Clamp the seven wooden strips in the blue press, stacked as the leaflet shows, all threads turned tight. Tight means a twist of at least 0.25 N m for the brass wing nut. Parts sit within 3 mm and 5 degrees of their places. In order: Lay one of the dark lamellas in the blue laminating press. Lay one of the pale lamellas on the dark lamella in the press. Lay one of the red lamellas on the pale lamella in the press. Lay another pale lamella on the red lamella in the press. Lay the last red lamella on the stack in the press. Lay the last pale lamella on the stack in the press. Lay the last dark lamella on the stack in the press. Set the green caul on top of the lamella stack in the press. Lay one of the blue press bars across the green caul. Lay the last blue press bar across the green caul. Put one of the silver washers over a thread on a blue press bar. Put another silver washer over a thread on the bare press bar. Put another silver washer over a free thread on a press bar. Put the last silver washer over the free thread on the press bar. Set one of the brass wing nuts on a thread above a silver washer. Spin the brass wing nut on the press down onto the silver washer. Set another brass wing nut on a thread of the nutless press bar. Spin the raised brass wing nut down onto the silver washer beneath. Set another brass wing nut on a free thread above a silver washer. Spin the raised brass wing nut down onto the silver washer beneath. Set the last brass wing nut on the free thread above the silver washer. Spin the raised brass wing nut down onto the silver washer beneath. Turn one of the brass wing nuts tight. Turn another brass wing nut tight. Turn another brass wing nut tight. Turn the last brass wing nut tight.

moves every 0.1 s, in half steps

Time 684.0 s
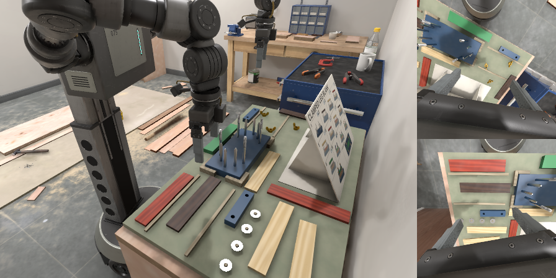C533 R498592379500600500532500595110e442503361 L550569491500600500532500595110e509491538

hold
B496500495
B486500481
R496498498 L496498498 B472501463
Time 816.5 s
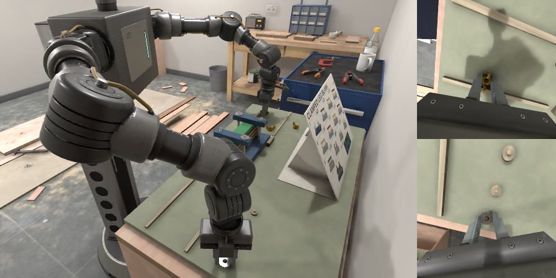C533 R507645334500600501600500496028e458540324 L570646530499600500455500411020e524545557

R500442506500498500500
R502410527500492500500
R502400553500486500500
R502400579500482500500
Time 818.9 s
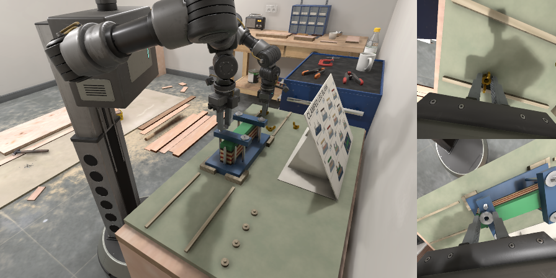C533 R512609434500600500568500574028e500513380 L570646530499600500455500411020e524545557

hold
hold
hold
R488504513
R479506524e507498526
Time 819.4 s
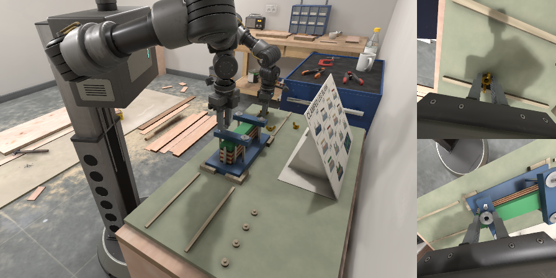C533 R511609435500600500567500574028e500513381 L569646530499600500455500411020e524545557

R480508522
R491506511
R497510503
R498512499
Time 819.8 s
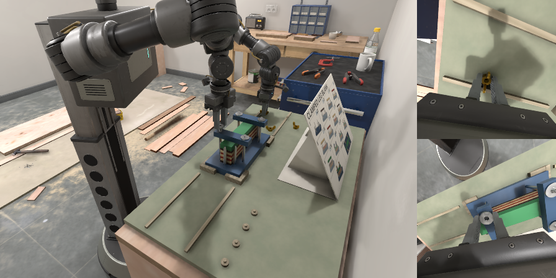C533 R508611438500600500567500574028e501514384 L569646530499600500455500411020e524545557

R499516497
R500516500
R500514500
R500510500
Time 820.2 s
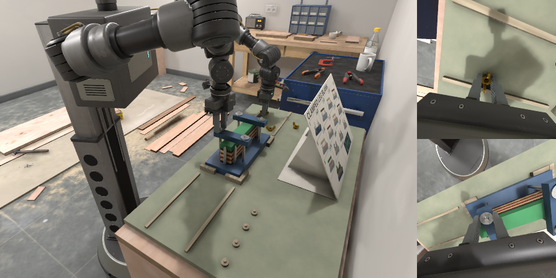C533 R508614438500600500567500574028e502516384 L569646530499600500455500411020e524545557

hold
hold
hold
R500500500499500502510
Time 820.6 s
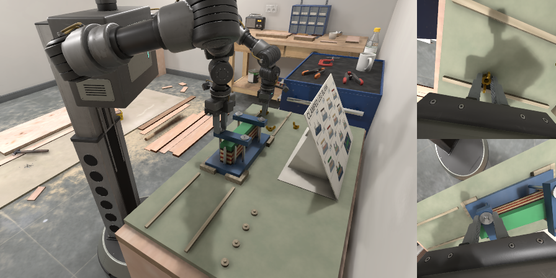C533 R508614438500600500567500574027e502517384 L569646530499600500455500411020e524545557

hold
hold
hold
R500482500 L500486500
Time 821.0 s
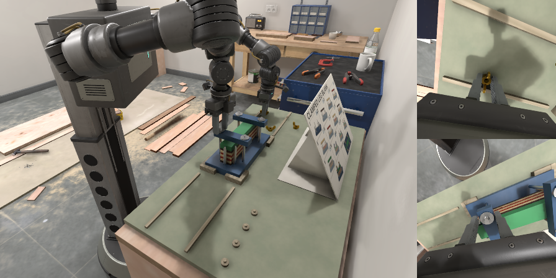C533 R508614438499600500567500574037e502517384 L569646530499600500455500411020e524545557

R499452497500502500500 L500462500
R496426483501508498519 L497434492501494498500
R489416457501516498500 L486412481500484500500
R484426422500526500500 L474400463500468500500
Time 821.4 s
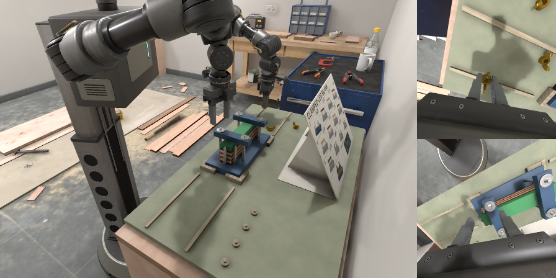C533 R507600433500600500572499569056e498508379 L568632528500600500461500408020e523537560

R478448390500538500500e438464397 L465396443500452500500
R477476372500544500500e431484383 L455400425502438501500e497444490
R475496365500546500500e427504382 L449408414502428501500e497430471
R475508365499546502500e423518387 L444420410500420500500e498428458
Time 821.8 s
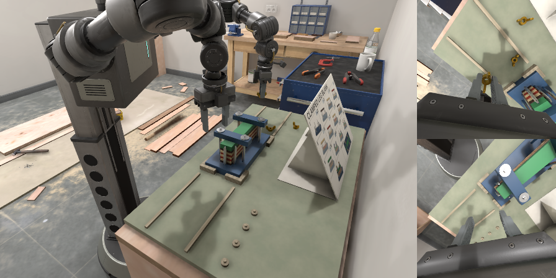C533 R503596407501600501590499544056e484504356 L559613513501600500504500400020e522525559

R474516367499548502500e418528393 L440428404499416502500e497432449
R476522367499548502500e413534400 L437436401499412502500e494436439
R474526367498548499500e408538407 L434440397499408502500e493442432
R474528367498546499500e407542417 L433450395499408502500e491450427
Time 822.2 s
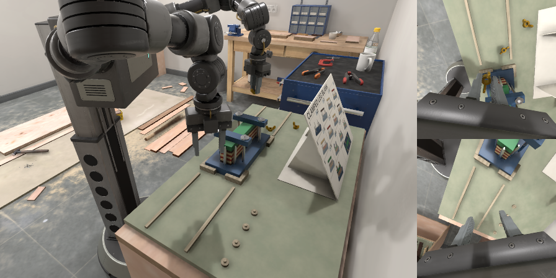C533 R498600381500600500599500512056e467511336 L546600494501600500561500421020e521512547

R476528367498546499500e405544427 L433460395500406500500e494464424
R477530370500546500500e407544436 L435474396500408500500e491472416
R476530367500548500500 L436494398500408500500e495492416
R477530372499546502500 L443518412499420502500e501518423
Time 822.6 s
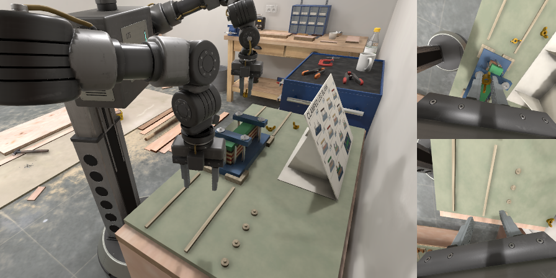C533 R493606354500600501598500480056e447520322 L533597473501600501596500472020e519506531

R479528377497544501500 L458546433499438502500e508542443
R483524398498536499500 L475558460497462501500e511546463
R488516428498524499500 L490552483498482499500
R494508461498514499500 L497532497
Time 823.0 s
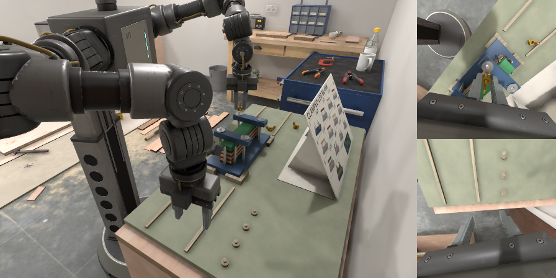C533 R489611336500600501591501459056e434526317 L529607465500600500600500496020e521514522

L498514504
R501500498
L499500502
hold
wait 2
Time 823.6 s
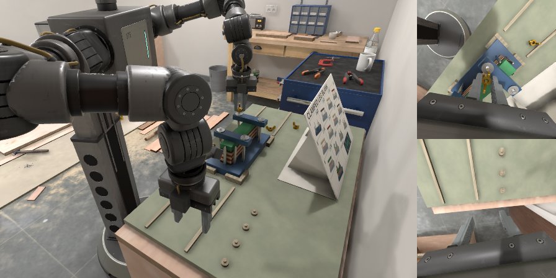C533 R489611335500600500591500457056e434527317 L529608466500600500600500496020e521516522

hold
R502498501
R502498501
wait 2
L500502515
L500506526
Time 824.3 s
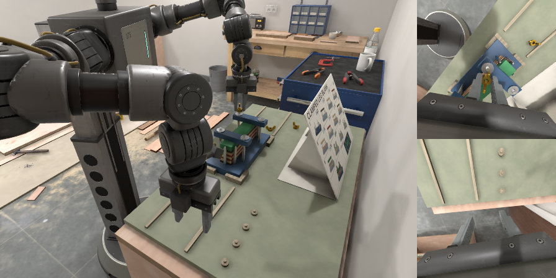C533 R489611335500600501591500457056e434527317 L529608466500600500600500495020e522516523

L501508524
L501508513
L500508504
L500510500
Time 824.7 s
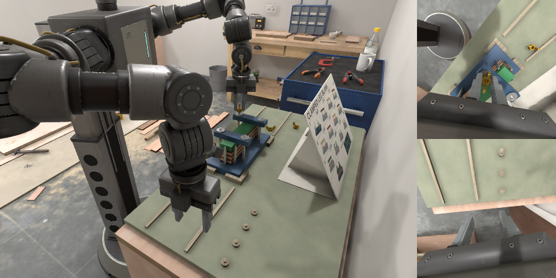C533 R489611335500600500591500458056e434527317 L529610470500600500600500496020e522517526

L500510500
L500510500
hold
hold
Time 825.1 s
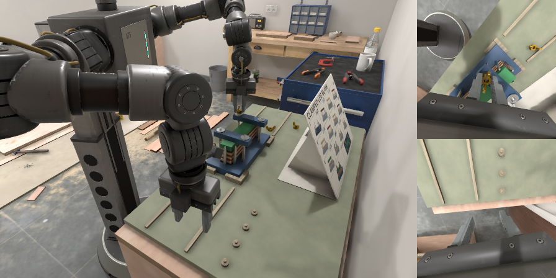C533 R489611335500600500591500458056e434527317 L529611470500600500600500496020e523518526

hold
L500502500500546500500
L500500500500592500500
L500500500500618500500e491474490
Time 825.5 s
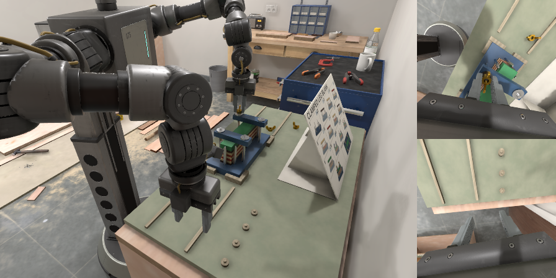C533 R489611335500600500591500458056e434527317 L529611470500600500594500466020e522517525

L500500500500620500500
L500500500500622500500
L500502500500612500534
L500502500500574500500e494484489
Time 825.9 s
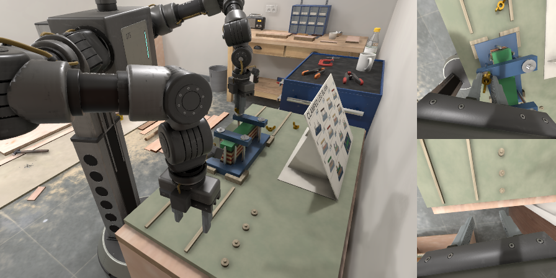C533 R489611335500600501591500458056e434527317 L529611469500600500541500409020e521512524

L500500500500532500500
hold
hold
L499500502500500500500
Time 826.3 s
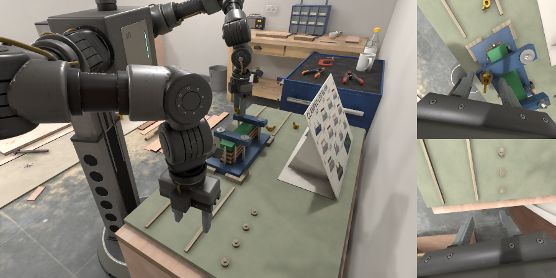C533 R489611335500600500591500458056e434527317 L529611469500600500527500404054e520511523

L494498504
L464490514
L437482528
L452486558
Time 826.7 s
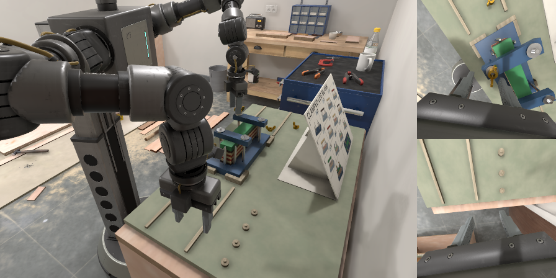C533 R490611335500600501591500458056e434527317 L525610471500600500527500404054e520509526

L497494576
L556500559e501498550
L589502519e501504507
L566502464e500508457
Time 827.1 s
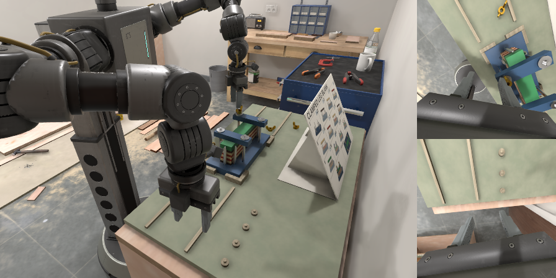C533 R489611335500600500591500457056e434527317 L529609482500600500527500404054e520508535

L514502428e498508430
L447502440
L413500480
L433500537
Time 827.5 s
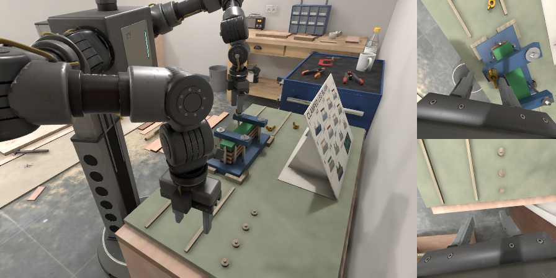C533 R490611334500600501591500458056e434527317 L524610472500600500527500404054e520509527

L487500575
L552502562
L589502519
L567502463e499506454
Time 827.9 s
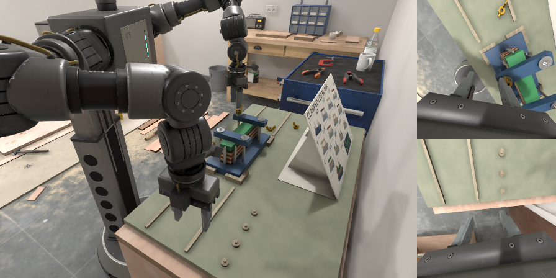C533 R489610335500600500591500458056e434527317 L529610482500600499527499404054e521510535

L512500427
L447500440
L412500482
L432500539
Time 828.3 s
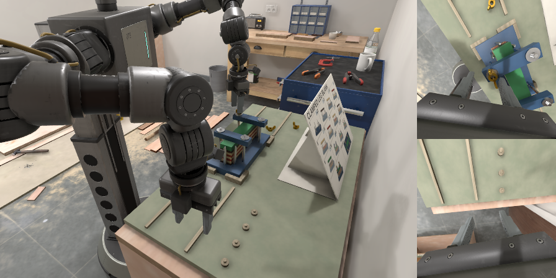C533 R490611334500600501591500458056e434527317 L524610472500600500527500404054e520510526

L487500575
L553500560e501496550
L588500518
L568500461
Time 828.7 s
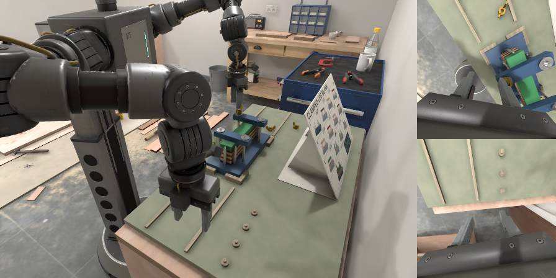C533 R489611335500600500591500457056e434527317 L527610482500600500527500404054e521509535

L511502425
L447502440
L411500479
L428500518
